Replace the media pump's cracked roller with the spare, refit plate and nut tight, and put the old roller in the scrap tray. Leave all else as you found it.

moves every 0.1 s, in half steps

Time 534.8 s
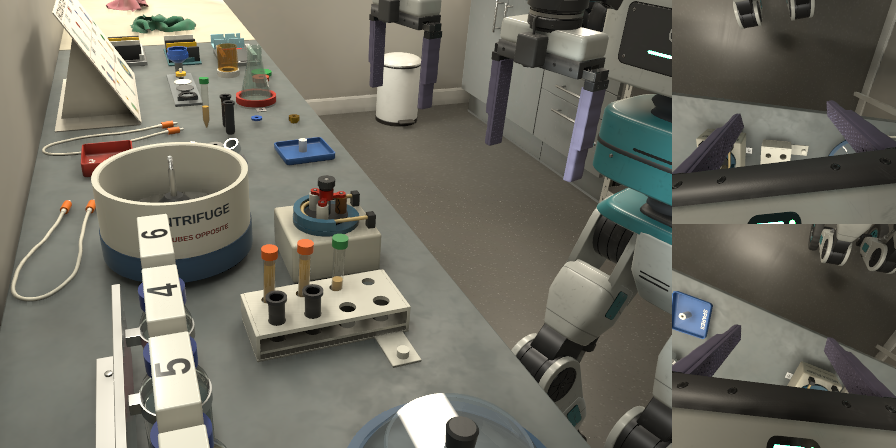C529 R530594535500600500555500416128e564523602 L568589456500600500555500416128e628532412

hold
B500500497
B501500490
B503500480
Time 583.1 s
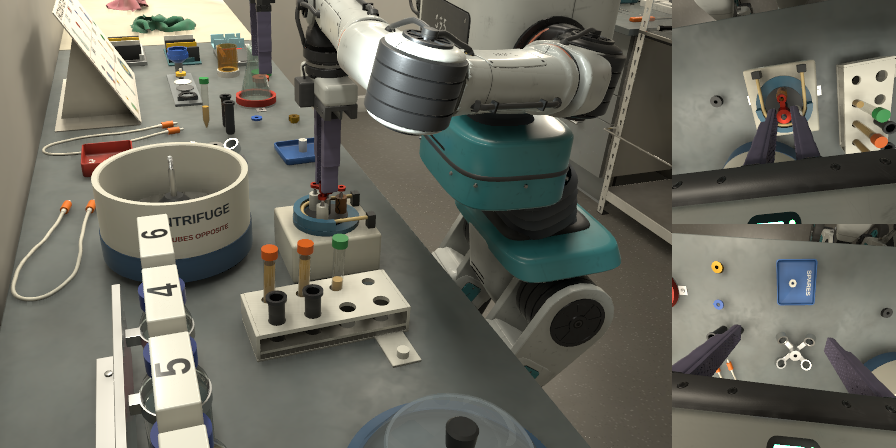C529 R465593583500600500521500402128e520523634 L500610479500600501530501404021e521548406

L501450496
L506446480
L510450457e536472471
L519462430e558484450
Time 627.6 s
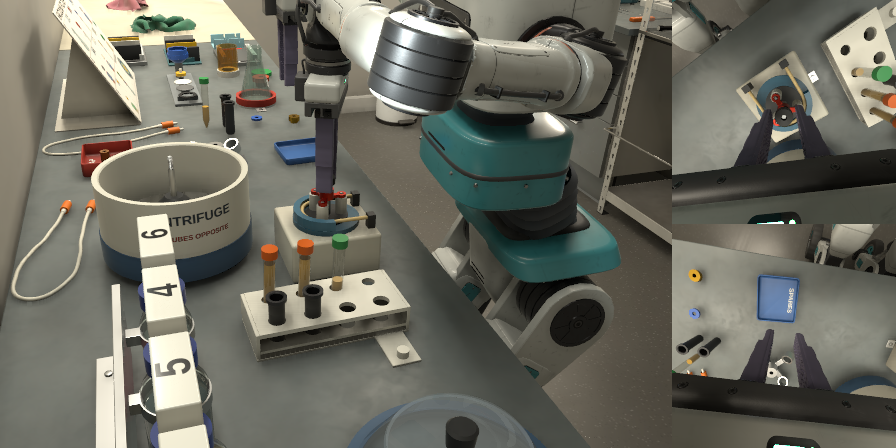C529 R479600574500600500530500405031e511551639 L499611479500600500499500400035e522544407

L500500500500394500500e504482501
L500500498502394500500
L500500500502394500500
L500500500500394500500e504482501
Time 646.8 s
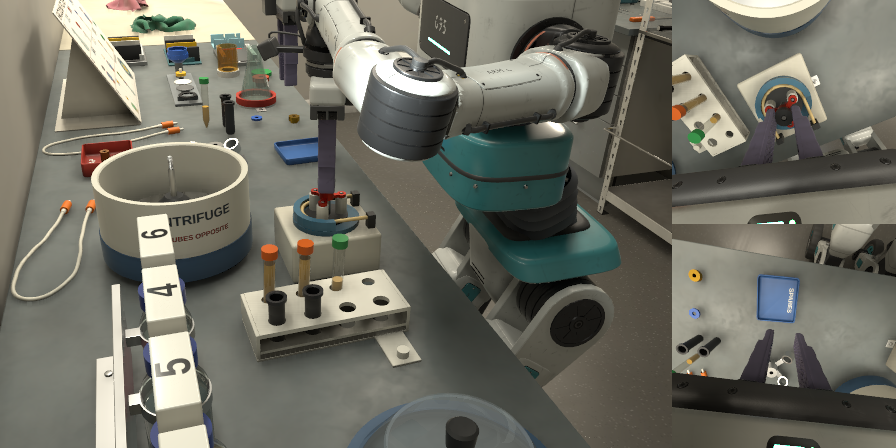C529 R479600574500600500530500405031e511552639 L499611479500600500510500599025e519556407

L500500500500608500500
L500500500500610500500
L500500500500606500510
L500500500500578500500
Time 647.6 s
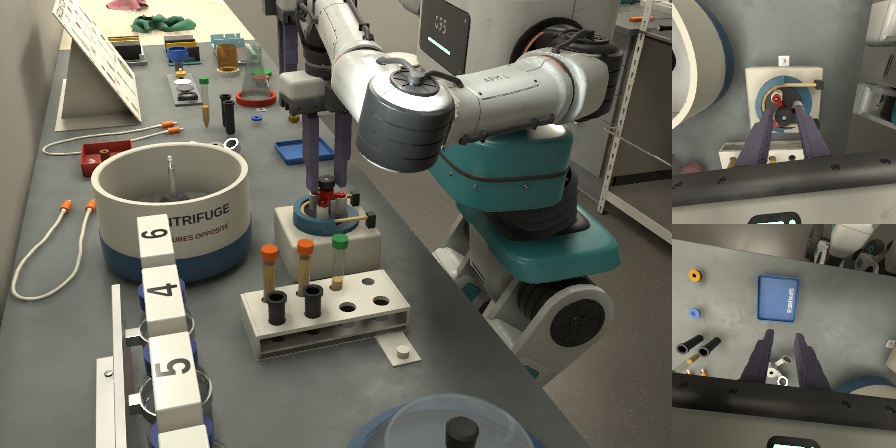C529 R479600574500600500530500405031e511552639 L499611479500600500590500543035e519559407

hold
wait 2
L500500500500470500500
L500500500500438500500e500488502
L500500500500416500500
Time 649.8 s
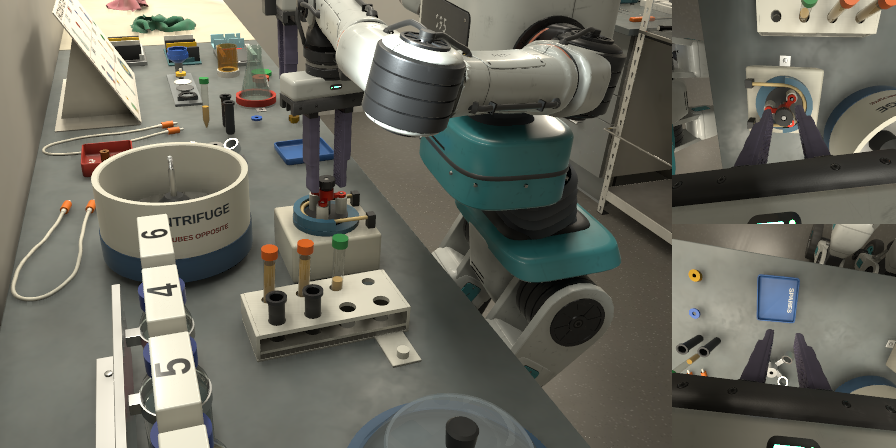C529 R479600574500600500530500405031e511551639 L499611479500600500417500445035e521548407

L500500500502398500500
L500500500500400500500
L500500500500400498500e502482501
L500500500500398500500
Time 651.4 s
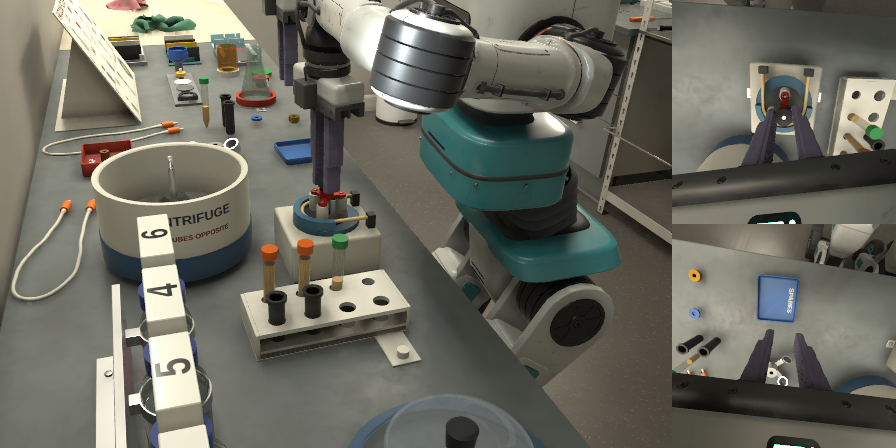C529 R479600574500600500530500405031e511551639 L499611479500600500548500412024e522543407

L500500500500566500500e500500500
L500500500500590500500
L500500500500602500500
L500500500500606500500
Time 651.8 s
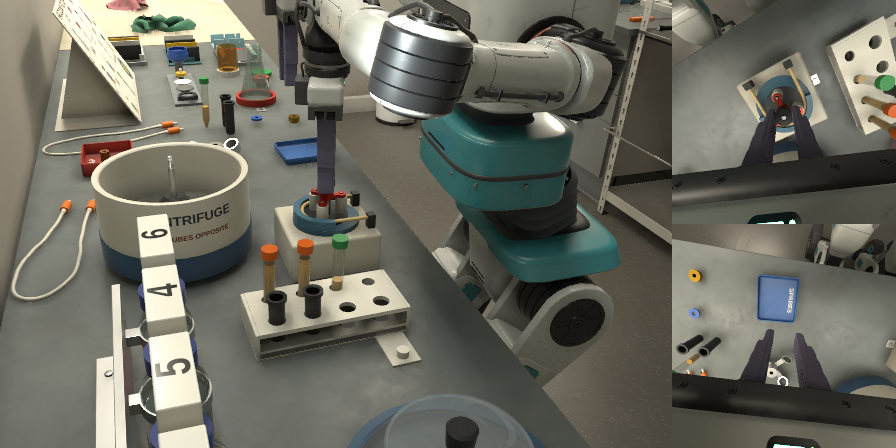C529 R479600574500600500530500405031e511551639 L499612479500600500497500400024e522545407

L500500500500606500500
L500500500500608500500
L500500500500608500500e498508500
L500500500500606500500
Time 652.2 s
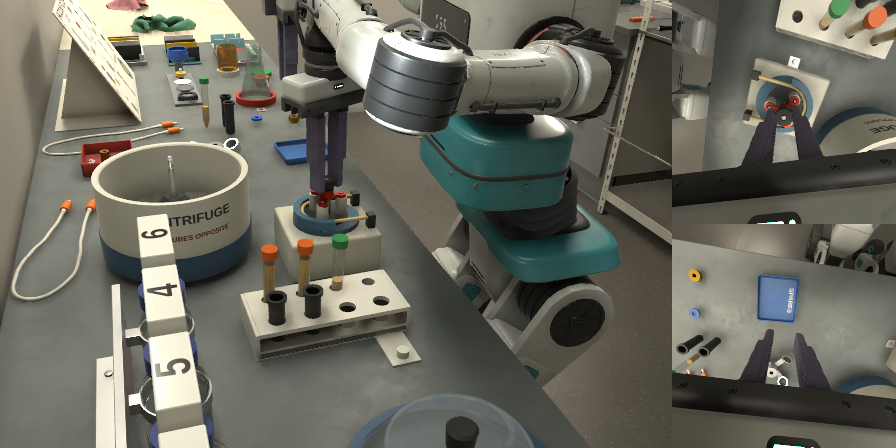C529 R479600574500600500530500405031e511551639 L499612479500600500419500441024e521549407

L500500500500606502500
L500500500500608502500
L500500500500608500500e498506500
L500500500500608500500
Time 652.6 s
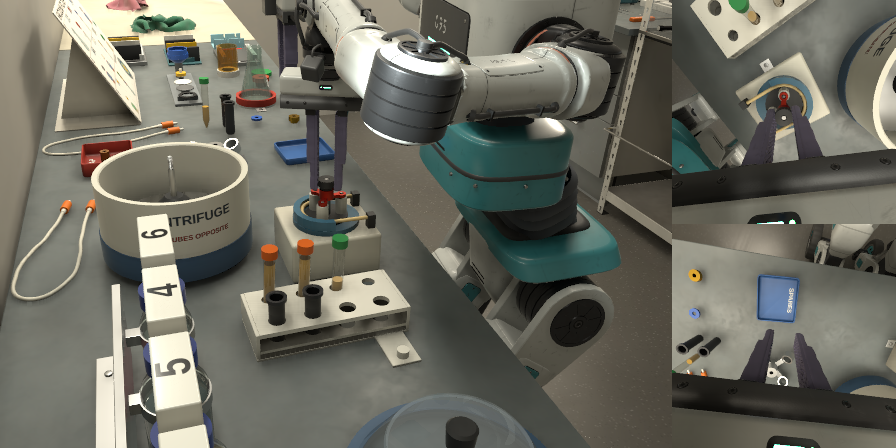C529 R479600574500600500530500405031e511551639 L499612479500600500402500518024e520551407

L500500500500606500500
L498500500500594500500
L498500500500580500500
L498500500500566502500
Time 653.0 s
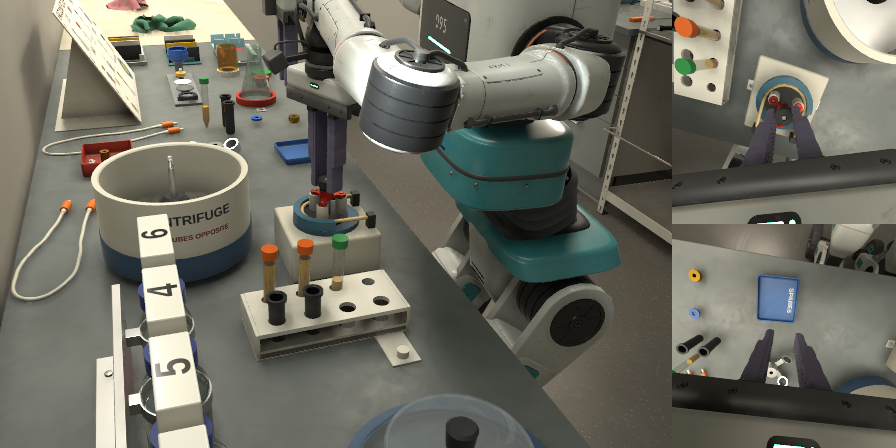C529 R479600574500600500530500405031e511551639 L500612479500600500437500578024e520554407

L498500500500556502500
L498500500500554500500e500498500
L498500500500554500500
L498500500500552500500
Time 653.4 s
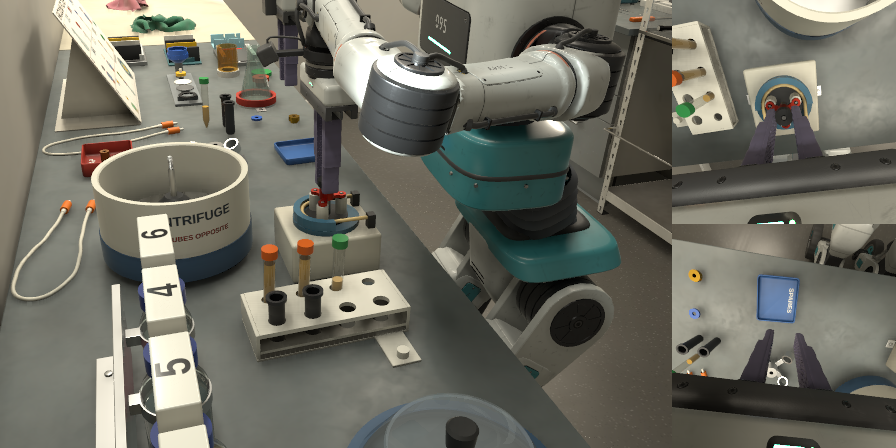C529 R479600574500600500530500405031e511551639 L500612479500600500474500596024e520554407

L498500500500554500500
L498500500500556500500
L500500500500552500500
L500500500500534502500
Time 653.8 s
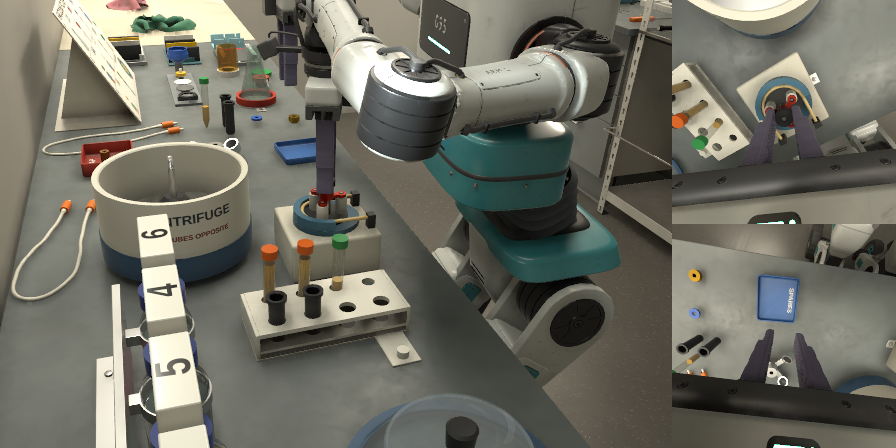C529 R479600574500600500530500405031e511551639 L499612479500600500512500599025e519556407

hold
hold
L502500500500520498500
L502500500500538498500
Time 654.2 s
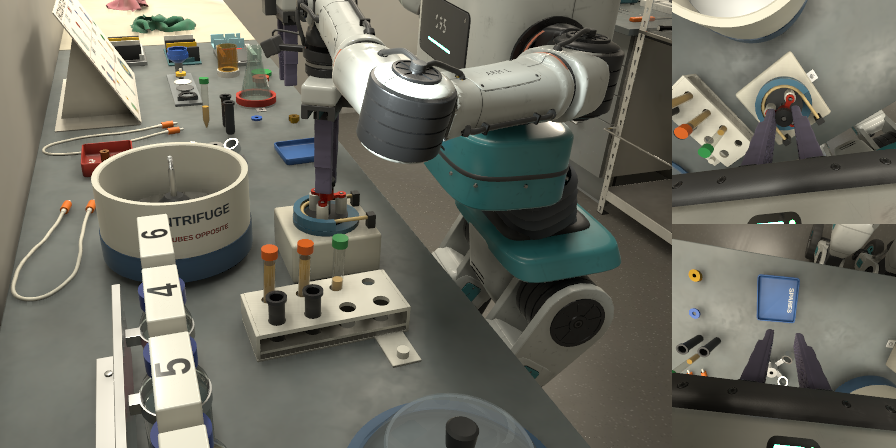C529 R479600574500600500530500405031e511551639 L499612479500600500523500597025e519556407

L500500500500544500500
L500500500500540500500e501496498
L500500500500526500500
L500500500500512500500
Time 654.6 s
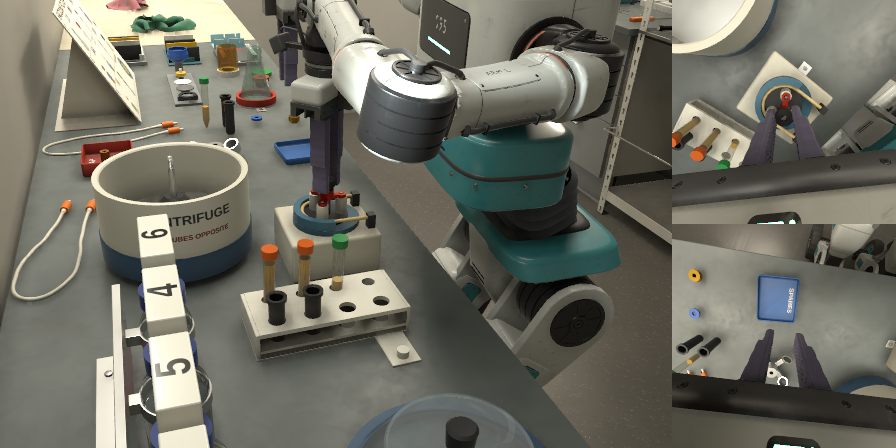C529 R479600574500600500530500405031e511551639 L499612479500600500546500589024e519556407

hold
hold
L500500500500522500500
L500500500500538500500
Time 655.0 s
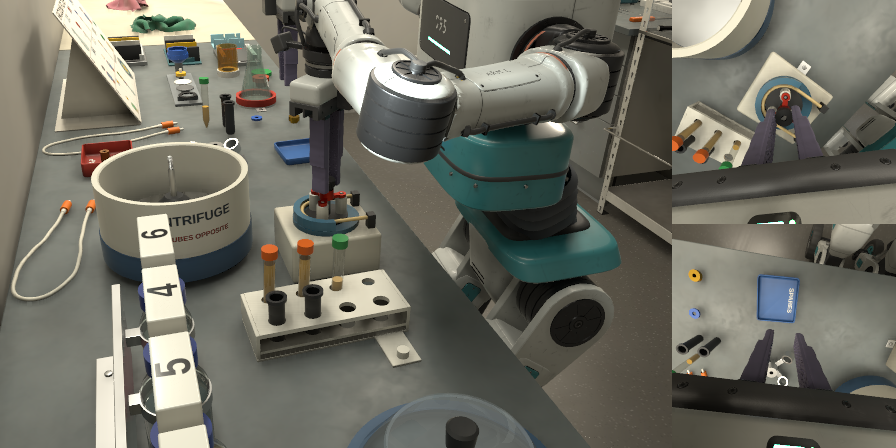C529 R479600574500600500530500405031e511551639 L499612479500600500552500585025e519556407

L500500500500542500500
L500500500500538500510
L500500500500528500500
L500500500500516500500
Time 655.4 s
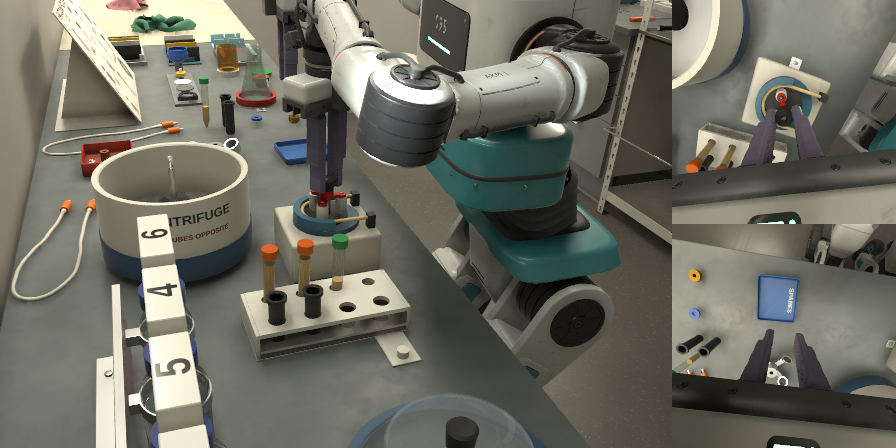C529 R479600574500600500530500405031e511551639 L499612479500600500572500569033e519557407

hold
L500500500500502500500
hold
hold
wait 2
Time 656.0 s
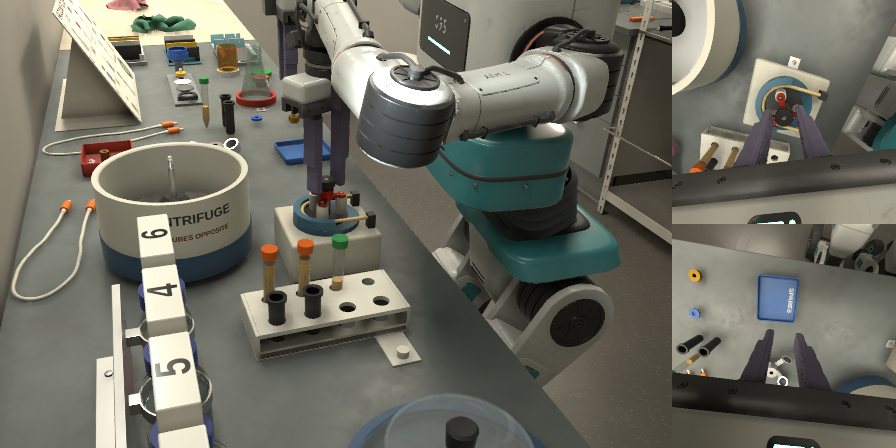C529 R479600574500600500530500405031e511551639 L499612479500600500574500567035e519557407

L500488500
L500474500
L502454500
L504438499500500500509e501464504
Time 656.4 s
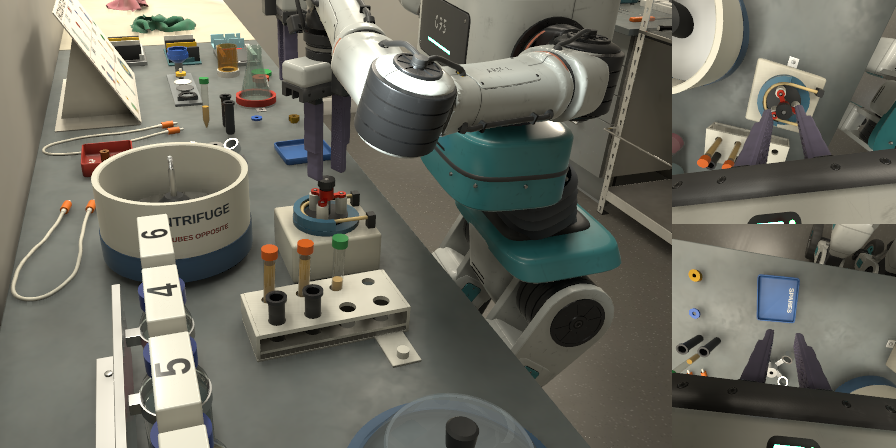C529 R479600574500600500530500405031e511551639 L500606479500600500574500567035e519555408

L513428495e512436499
L526430490500500500527e521438491
L542452484e525462484
L551480480500500498514
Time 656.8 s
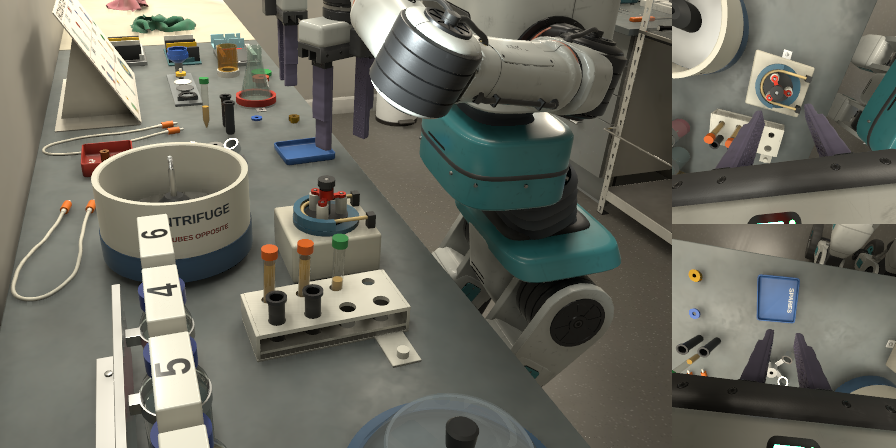C529 R479600574500600500530500405031e511551639 L506592476499600500574500567070e523544406

L543496482
L530500487
L515500492
L503500497500500500500
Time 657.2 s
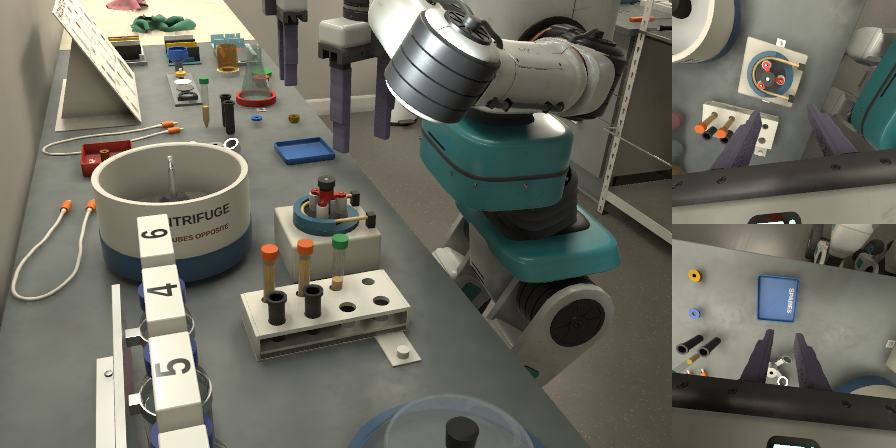C529 R479600574500600500530500405031e511551639 L512592473500600500574500567070e526543402

L500500500
hold
hold
hold
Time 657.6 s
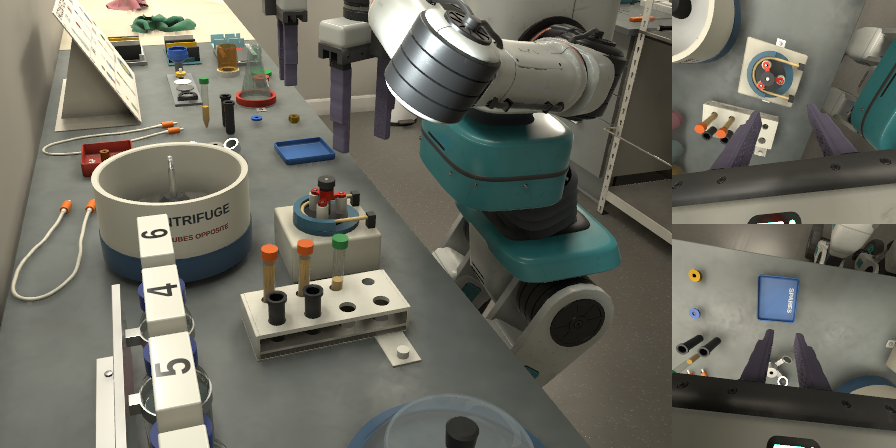C529 R479600574500600500530500405031e511551639 L512592474500600500574500567070e526543402

hold
hold
hold
hold
